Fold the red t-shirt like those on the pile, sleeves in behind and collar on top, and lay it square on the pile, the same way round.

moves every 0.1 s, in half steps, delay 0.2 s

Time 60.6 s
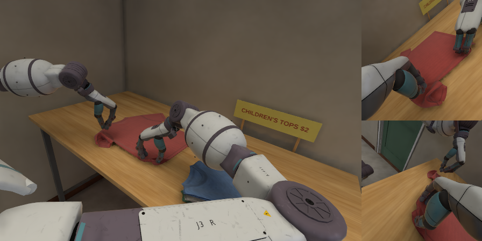C526 R482626413499600501407499536046t521524653i530590655m506590655e558575307 L423610447493599492425489435000t519446652i531437654m506437654e293572429

R492508503t500504500i500495500m500495500 Lm499498501
R492508503t500504500i500495500m500495500
R494508503500500500500t500505500i500495500m500495500 Lm500499500
R494508503i500495500m500495500
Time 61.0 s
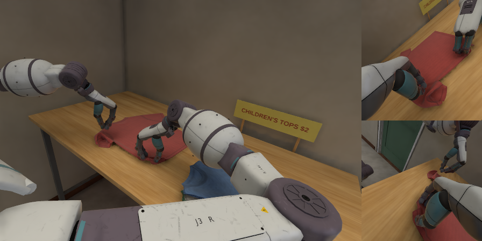C526 R480626413500600500407500537037t521526653i530583654m506583654e557575309 L423610447493599492425489435000t519448652i531436655m505436654e293572429

R494508503t501505500i500495500m500495500
R494508503t501505500i500495500m500495500
R494508503t501506500i500495500m500495500 Li500501500m500501500
R494508503t500506500i500495500m500495500
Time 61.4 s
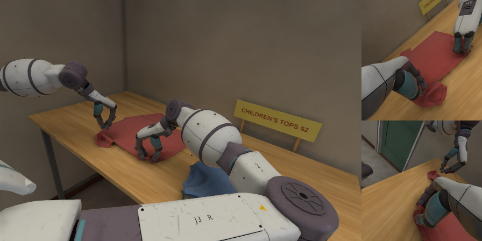C526 R479626414500600500407500536027t521530653i530577655m506577654e557575310 L423610447493599492425489435000t519448652i531435655m505435654e293572429

Rt500506500i500495500m500495500 Lm501501500
R496508500t500506500i500495500m500495500
Rt501507500i500495500m500495500
R498508500t501507500i500495500m500495500
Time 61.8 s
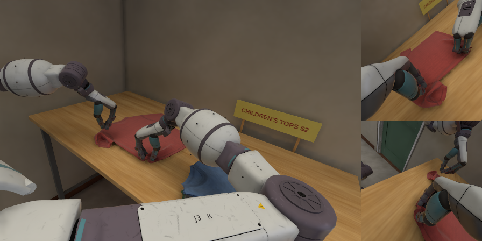C526 R478626414500600500407500536016t521535654i530571655m506571655e557575311 L423610447493599492425489435000t519449652i531436655m506436655e293572429

Rt501507500i500494500m500495500 Lt502499500
Rt501508500i500494500m500494500
Rt501508499i500494499m500494500
R500508502t501512497i500493497m500496498
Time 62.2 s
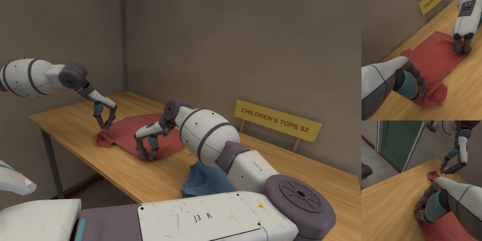C526 R477626414500600500407500536005t521540654i530566655m506565655e557575311 L423610447493599492425489435000t519449652i531436655m506436655e293572429

Rt502523492i499485494m501493496
Rt503532488i498479491m501491495
Rt504533487m501490495
Ri497479491
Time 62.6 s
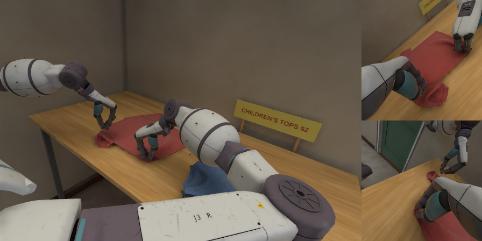C526 R477626415500600500407500536000t521543654i531564655m506562654e556575311 L423610447493599492425489435000t519449652i531436655m506436655e293572429

hold
Rm500492496
Li499501499
hold
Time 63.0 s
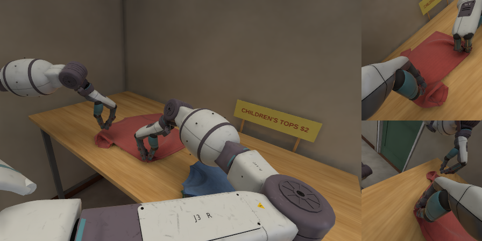C526 R477626415500600500407500536000t521543654i533562655m506560654e556575311 L423610447493599492425489435000t519449652i531436655m506436655e293572429

hold
hold
R502506498t503531488m501494496
R504506498500504502500t502517494i496493497m500505500
R506506495500508502500t500493499i497515501m500523502
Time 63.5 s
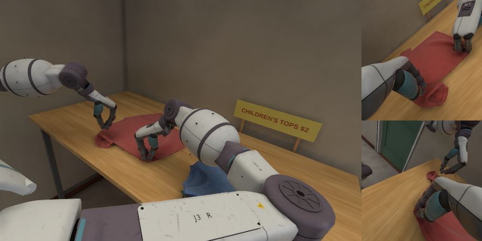C526 R477626415500600500407500536000t521544654i534562655m505559653e556575311 L423610447493599492425489435000t519449652i530435654m506436655e293572429

R507506493500508500500t500478500i498530500m500530503
R508506495500508500500t501474501i498527500m501524501
R506506495500508500500t501477500i498523498m501519499 Li500501500
R506506495500508500500t501485499i498516497m501515498
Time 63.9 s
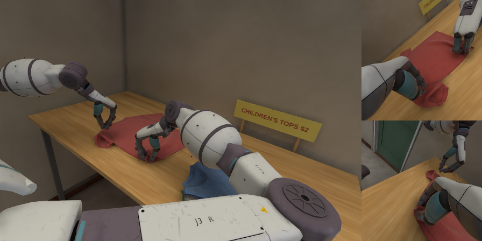C526 R478626414500600500409500541029t521533653i531581655m505583655e557575309 L423610447493599492425489435000t519449652i530435654m506436655e293572429

R507506493500508502500t501490499i499512497m500512499
R509504493500508502500i500501500
R509504493500508502500t501502501i501499502
R508504495500508500500t501516500i501492502m500496501
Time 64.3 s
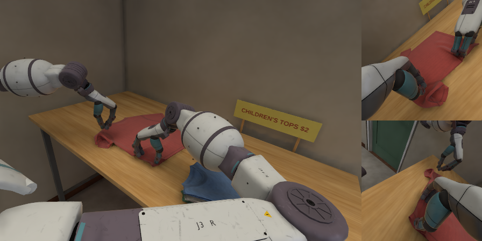C526 R479626413500600500411500546064t521517652i529602652m506600653e558575306 L423610447493599492425489435000t519449652i530435655m506436655e293572429

R508504495500508500500t502527497i500487500m500491500
R505506493500508502500t503532494i500483498m500489499
R505504493500510502500t502522495i500487498m500490499
R508502495500510502500t500507499i500494499m500493500
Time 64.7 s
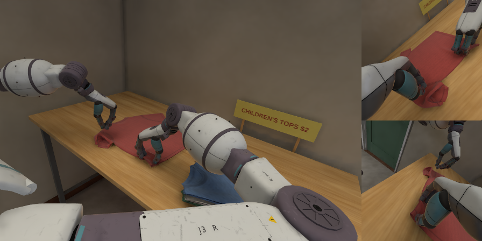C526 R481626412500600500414500551038t522535651i529590654m506595654e559575304 L423610447493599492425489435000t519449652i530435655m506436655e293572429

R508502495500508500500t499496502i500500501
R507502493500508500500t499493503i500502501
R505502493500508500500t499493503i500503501m500498501
R508502495500508500500t499494503
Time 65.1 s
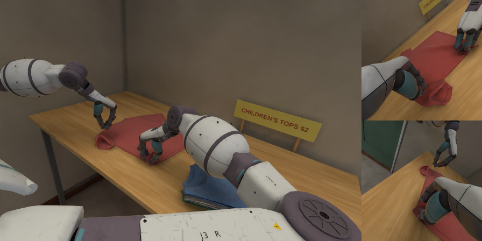C526 R482626411499600501418499557018t523546649i529582653m506587653e560575300 L423610447493599492425489435000t519449652i530435655m506436655e293572429

R508502495500508500500
R508504495500506500500t500496501
hold
R502504498498502500500t500496501i500501501
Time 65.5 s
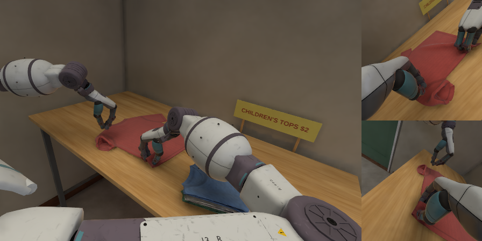C526 R483626409499600501421499562023t522542652i529584654m506586654e560574298 L423610447493599492425489435000t519449652i530435655m506436655e293572429

hold
R500504500t500496501
hold
hold
R502500500i500501500 L500500498500496500500t501500500
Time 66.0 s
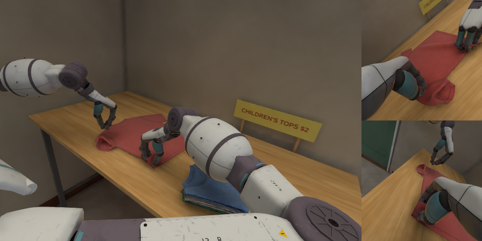C526 R483626409499600500422499563025t521540652i529585655m506586654e560574297 L423610447493599492425489435000t519449652i530435655m506436655e293572429

R502496500t500494501i500502500m500501500 L497500494502490498500t501509501i501492501m499491500
R500490500t500490501i500503500m500502500 L495500492504486498500t501523502i501481502m500481501
R500486500t500489501i500503500m500503500 L491500491504484498500t501532501i500471501m500469500
R500484500502502500500 L491500491504482498500i499479500
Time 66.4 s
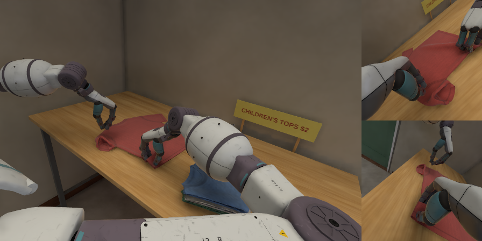C526 R484626409499600500422499563030t521536653i529587655m506587654e560574297 L423610446494600493428491431002t520453653i531431655m506431654e293572429

R500484500502504500500t500496500 L493502491506480497500i499485498m500486499
R500484502500506500500 L493502491506480499500t500504500
R502484502500506500500 L493502489504480500500t501500500
R502488502500506500500 L493502491504480500500
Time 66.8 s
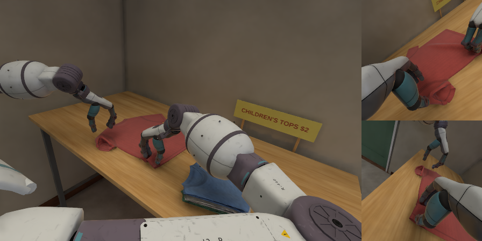C526 R484622409499600501423499564042t521527653i529589655m506589654e561573296 L421610445497600496439495421057t521482653i530405655m506404654e291572428

R502490502500510500500 L493502491504482500500
R500492502500516502500 L493504491502482500500
R502492504500520502500 L493504491502484498500
R502494504500526500500 L495504492504484500500e502496504
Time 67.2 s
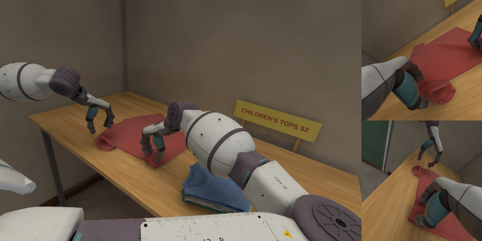C526 R484620410499600501428499569042t521527653i529589655m506589654e561572296 L419611443499600498451498413058t521481653i530402654m506403654e292573428

R504496504500530500500 L495504494502486500500
R504496504500532500500 L495502494502488500500
R506498503500534500500e503488492 L495506492502488500500
R504496504500536500500 L497506494502490502500
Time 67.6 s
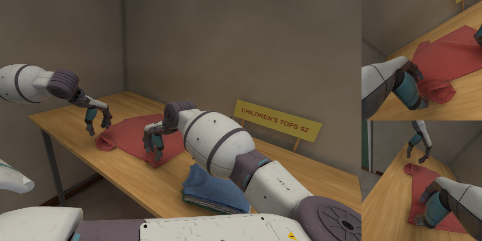C526 R485618410499600501443498582042t521527653i529589655m506589654e561570294 L418612441500600499461500408058t521481653i530402654m506403654e293573429

R504496504500534500500 L498504496500492502500
R504498504500532500500 L498502498500494500500
R504500504500528500500 L498504498500496500500
R502500504500524498500 L500504498
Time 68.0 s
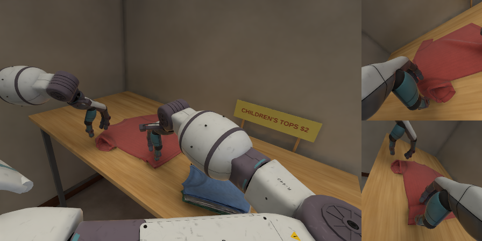C526 R486618411499600501466499594042t521527653i529589655m506589654e562569293 L418612440500600500467501405058t521481653i530402654m506403654e295574430

R502500502500520498500 L500504500500498500500
L500502500
hold
R500500500
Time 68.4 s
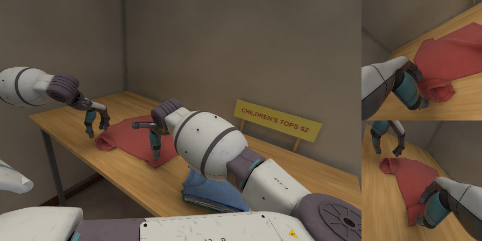C526 R487618412499600501483499599042t521527653i529589655m506589654e561569294 L417613440501600500469501405058t521481653i530402654m506403654e295574430

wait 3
L498500500
hold
L498500500
hold
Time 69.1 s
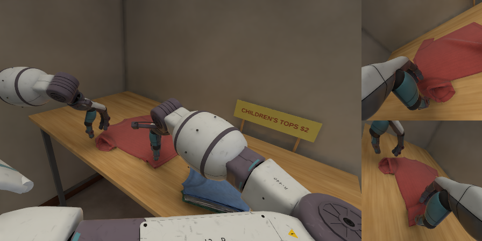C526 R487618412500600501483499599042t521527653i529589655m506589654e561569294 L417613440501600501469501405058t521481653i530402654m506403654e295574430

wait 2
R500500498t500503500i500497500m500497500 L504500496500502500500
R498502496500502500500t500504500m500499500 L505502489
R497504494t501510498i500493498m500497499 L509502485502504500500
R495504494t500501500i500499500m500498500 L511504485502504500500
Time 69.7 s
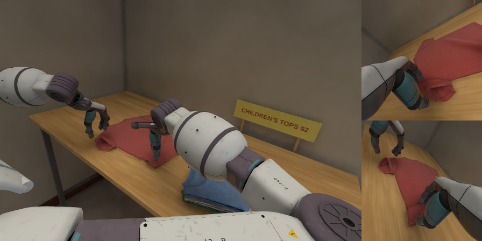C526 R487618412500600501483499599041t521527653i529588655m506589654e561569294 L417613440501600500469501405058t521481653i530402654m506403654e295574430

R495506494t500504500i500497500 L511508485500504500500
R495508494t499497501i500502501m500500501 L511510485500504500500
R498510496 L507512489
R500510498502500500500t500497500e500498496 L503514494
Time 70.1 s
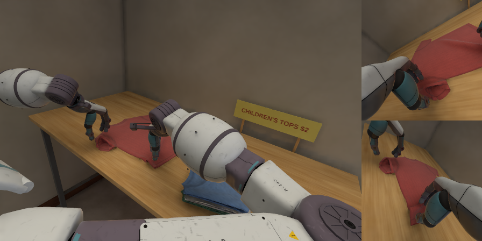C526 R486619411500600501484499599032t522532653i529585654m506586654e561569294 L419614436501600501466501406058t521481653i530402654m506403654e296575431

R500512500 L502518498
R500514500 L502522500
R500516500 L500524500
R500514502 L500522500
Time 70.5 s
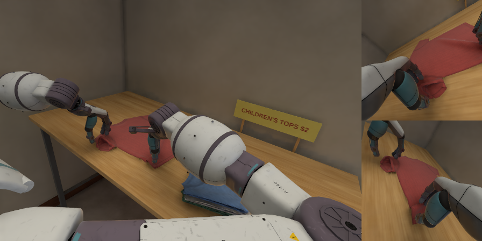C526 R486621410500600502484498599035t521531653i529585655m506586655e561570293 L420617435501600502465502406058t521481653i530402654m506403654e297577431

R500512500 L500518500e502500500
R498508500 L500516500
R500504500
R500502500
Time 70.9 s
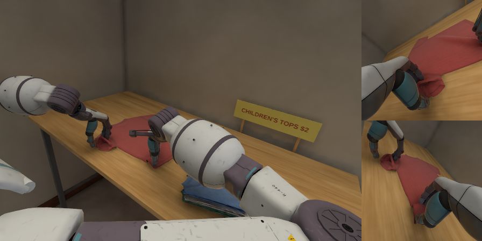C526 R486624410500600502484498599035t521530653i529585655m506586655e561571293 L420622435500600501465501406058t521481653i530402654m506403654e297579430

hold
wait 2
L500502500
R500502500 L500504500
R500506500 L500506500
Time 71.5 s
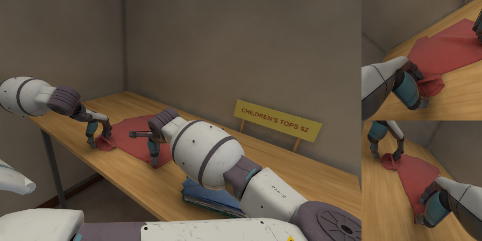C526 R486625410500600502484498599035t521530653i529585655m506586655e561572293 L420623435501600501465502406058t521481653i530402654m506403654e297579430

R500506500 L500506500
R500506500 L500506500
R500506500 L500506500
R500506500 L500506500
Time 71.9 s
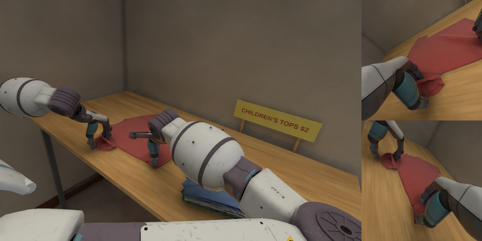C526 R486626410500600502484498599035t521530653i529585655m506586655e561572293 L420624435501600501465502406058t521481653i530402654m506403654e297579430

R500508500 L500506500
L500508500
hold
R500506502 Lm500499501
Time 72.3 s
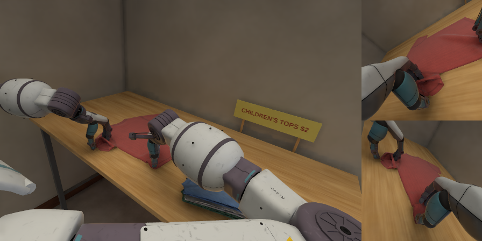C526 R486626410500600502484498599035t521530653i529585655m506586655e561573293 L420625435501600502465502406058t521481653i530402654m506403654e297580430

Ri501500500 Li499501501
Rm499499500
Rt501500501
Li500501500
L500508500498500502500
Rt501502500i500498500m500497500 Lt500497500i500504499m500502500
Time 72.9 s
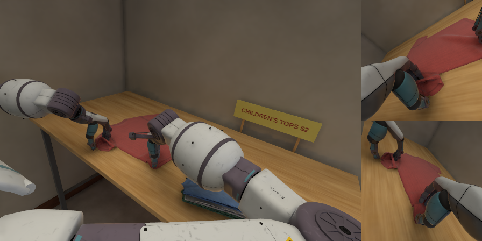C526 R486626410500600502484498599035t521530653i530585655m505585655e561573293 L421625435501600502465503406058t521481653i530403655m506403655e297580430

Rt500506500i499495500m501495500 L500508504t500495500i500506500m500505500
R500506504m501494500 L501506506i500506500m500505500
R501506506500500500500t500506500i500495500m500494500 L503506506500500500500t500495500i500505500m500505500
R501506506t501506500i500495500m500495500 L503508506t500496500i500506500m500505500
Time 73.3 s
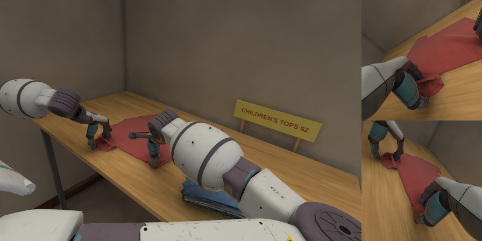C526 R485626410500600501484499599029t521533654i530582655m506582655e561573293 L421625435501600502465502406053t521479653i530406655m506406654e297580430

R500506504t501506500i500495500m500494500 L501506506t500496500i500506500m500505500
R500508504t501506500i500494500m500494500 L501506508t500495500i500506500m500505500
R500506504t500506500i500494500m500494500 L503506508t500495500i500506500m500505500
R500506504t500507500i500494500m500494500 L503508506t500495500i500506500m500505500
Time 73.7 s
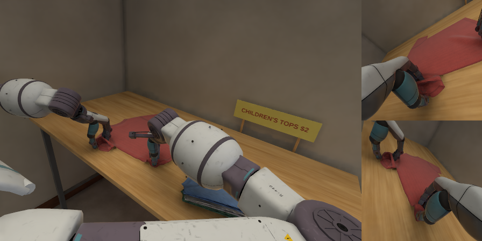C526 R485626411500600501484499599017t521538654i530576655m506575655e561573294 L421625436501600503465503406043t521475653i530412655m506412654e297580430

R500508504t500507500i500494500m500494500 L501508506t500494500i500507500m500505500
R500506504t500507499i500494499m500494499 L501506506t500494500i500507500m500505500
Rt501508499i500493499m500494499 L503506506t500494499i500507499m500505500
R500508504t501504499i500494499m500494499 L502508504t500494499i500507499m500505500
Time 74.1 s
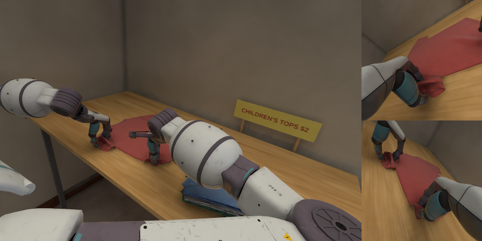C526 R485626411500600501484499599003t521545654i530569655m506568655e561573295 L421625437501600503465503406032t521471654i530419655m506418654e297580430

Rt501503499i500494499 L500506504t500495500i500507500m500505500
Rt501506498m500498499 L500506504t500496500i500505500m500505500
R500506500t502517495i499491496m501495497 L502506504t500496500i500506500m500505500
Rt503528490i499485493m501492495 L502508504t500495500i500506500m500505500
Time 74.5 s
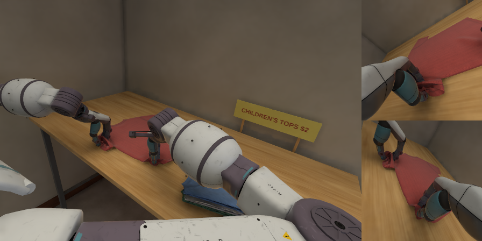C526 R485626412500600501484499599001t521544654i530566655m506564655e561573295 L422625438501600503465503406018t522464653i530426655m506424654e298580430

Rt504534487i499481491m501489494 L500508504t500495500i500506500m500505500
L500506504t500495500i500507499m500505500
R500508502 Lt500495500i500501499m500505500
L500508502t500495500m500505500
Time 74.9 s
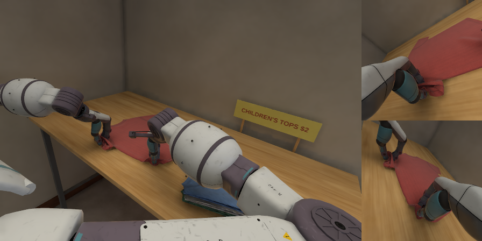C526 R485626412500600501484499599000t521546654i530566655m506565655e561573295 L422625439501600503465503406007t522459653i530432655m506431655e298580430

R500506502 L500506502t500494500m500505500
Lt500493500m500505500
Rm501489494 Lt500493499
L500508502m500501499
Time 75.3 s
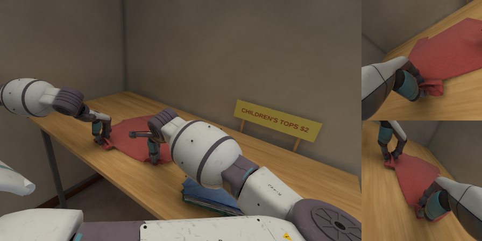C526 R485626412500600501484499599000t521546654i531566655m506565655e561573295 L422625439501600503465503406002t522456654i530432655m506436655e298580430

Lt500488496i500507498m500504498
Lt502478492i500513495m501508496
L500506502t503469487i499519492m501511495
R500508502 Lt503469487i499519492
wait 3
R502506502498500502500 L500502502
R502504502 L500496504498500502500
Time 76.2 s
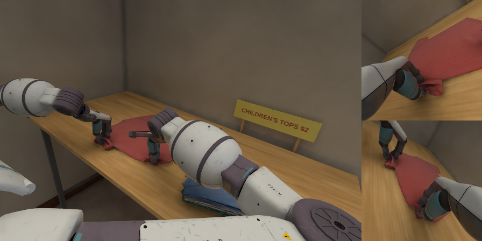C526 R485626412500600501484499599000t521546654i531566655m506566655e561573295 L422625439501600503465503406000t523453654i531432655m505439654e298580431

R502502502498500502500 L503490506496500502500
R502500502496500502500 L503486506494500503500
R504496504494500503500 L503484506494500503500
R504494504494500503500 L503482508494500503500
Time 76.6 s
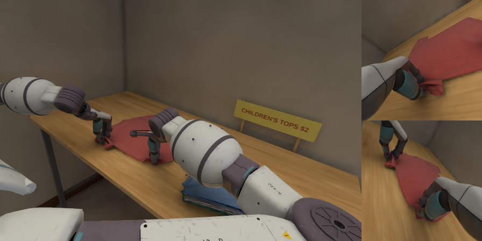C526 R485626412499600500484500599000t521546654i531566655m506566655e561573295 L422623440499600501465501406000t523452654i531432655m505439654e299580431

R504492504494500505500 L505480510492500505500
R504492504492500505500 L507480511492500505500
R507492505492500505500 L509478513490500505500
R507492505491500507500 L508478515491502507500
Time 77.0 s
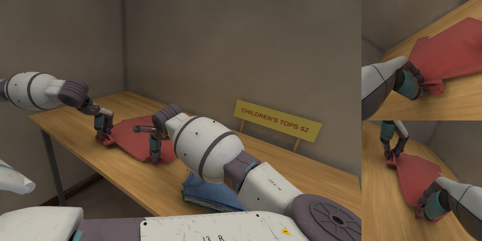C526 R486624412496600495484504599000t521546654i531566655m506566655e561572296 L423619442497600496465495406000t523452654i531432655m505439654e301578432

R509490507489502507500 L510474517489502507500
R511488509489502507500 L512474519487504509500e527478513
R511486511487504509500 L515474525485504510500
R511488511483506510500 L517474528485504510500
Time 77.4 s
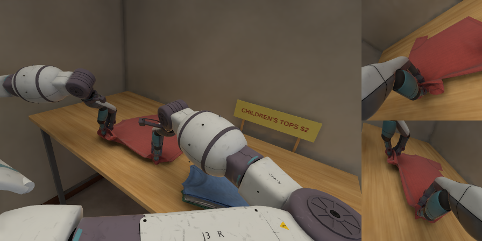C526 R488622413491599488484511598000t521546654i531566655m506566655e560571298 L425614444492599488465486408000t523452654i531432655m505439654e305575434

R513490513483506510500 L521478530483506510500
R514490515483506510500 L521480534483506510500
R516492515481508510500 L522484536483506510500
R514494515481508510500 L524486536483506510500
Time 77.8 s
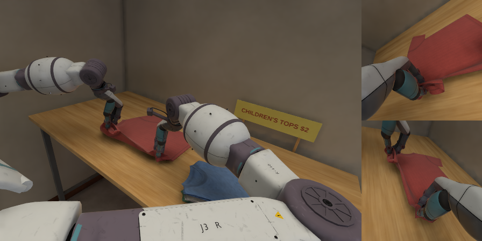C526 R490620415483596477487521597000t521546654i531566655m506566655e560569302 L428609450483596477463472412000t523452654i531432655m505439654e312572437

R516496517481508510500e493488529 L524490538483506510500
R516498517481506508500e491490531 L526494540483506510500e554486515
R516500519481506508500 L526502540481504512500
R514502519481508508500 L526506540483504510500
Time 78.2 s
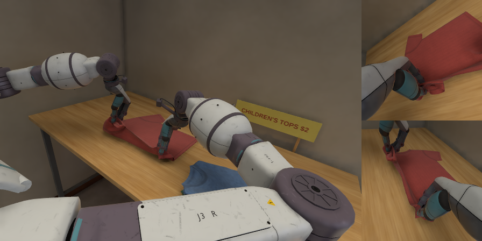C526 R493618418474590465490534594000t521546654i531566655m506566655e558568308 L433606457475590465461457418000t523452654i531432654m505440654e323570441

R514504519481508508500 L524514538483504510500
R514506517480506506500 L522518536483504510500
R514506515480506506500 L521520534485504508500
R514506515482506506500 L521520532487504507500e551486505
